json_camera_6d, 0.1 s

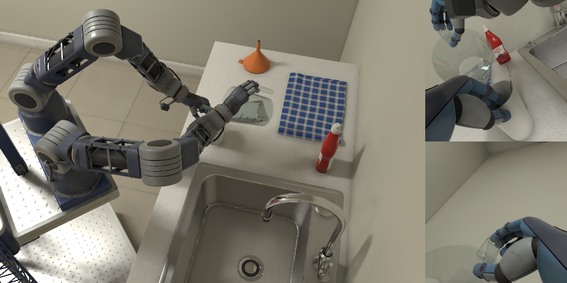R 118 -166 1430, 59 -31 74, 46 -63 -63, 40, tips 14 13 105, 17 65 105, 3 65 105, -10 57 101. L -28 -67 1538, 25 81 53, -97 16 20, 0, tips 13 -33 105, 20 -46 106, 6 -46 105, -9 -35 51. Camera 2197, 0 -60 -80
{"right": {"position": [0.118, -0.166, 1.430], "rotation": [-0.665, -0.710, 0.231, 0.456, -0.631, -0.628], "gripper": 0.040, "thumb": [0.014, 0.013, 0.105], "index": [0.017, 0.065, 0.105], "middle": [0.003, 0.065, 0.105], "ring": [-0.010, 0.057, 0.101]}, "left": {"position": [-0.028, -0.067, 1.538], "rotation": [-0.076, 0.562, -0.824, -0.966, 0.162, 0.200], "gripper": 0.000, "thumb": [0.013, -0.033, 0.105], "index": [0.020, -0.046, 0.106], "middle": [0.006, -0.046, 0.105], "ring": [-0.009, -0.035, 0.051]}}

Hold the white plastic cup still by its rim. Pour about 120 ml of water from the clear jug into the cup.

{"right": {"position": [0.115, -0.168, 1.427], "rotation": [-0.673, -0.699, 0.243, 0.426, -0.634, -0.645], "gripper": 0.025, "thumb": [0.017, 0.045, 0.095], "index": [0.017, 0.047, 0.101], "middle": [0.004, 0.054, 0.102], "ring": [-0.010, 0.057, 0.101]}, "left": {"position": [-0.028, -0.067, 1.538], "rotation": [-0.076, 0.562, -0.824, -0.966, 0.163, 0.200], "gripper": 0.000, "thumb": [0.013, -0.037, 0.103], "index": [0.020, -0.044, 0.105], "middle": [0.005, -0.043, 0.104], "ring": [-0.009, -0.035, 0.051]}}
